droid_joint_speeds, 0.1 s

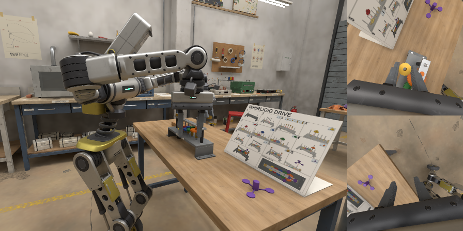R joints 110 51 -99 80 -79 99 -83, 500 -321 246, 0 0 -100, -93 -37 0, 43. L joints 110 46 -106 101 -83 63 16, 514 151 203, 32 -25 -92, -63 -78 0, 29. Torso joints 405. Base. Camera 592 -812 407, -27 94 -22, 96 29 2

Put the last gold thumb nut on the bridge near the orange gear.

[0.00, 0.00, 0.00, 0.00, 0.00, 0.00, 0.00, 0.61, 0.14, -0.03, 0.19, 0.38, 0.16, 0.11, -0.01, 1.00, 0.000, 0.000, 0.000, 0.00]
